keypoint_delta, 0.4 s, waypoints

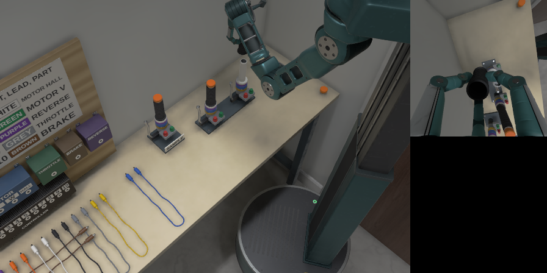R 134 1053 1178, 17 97 16, -2 17 -99, 29, tips 0 -22 151, 20 12 152, -20 11 152. Base. Camera 1338, -1 82 57, 100 1 0

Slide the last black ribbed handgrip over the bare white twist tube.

R478474463498505483498499512t500512494i482490491m518490490 B500500500
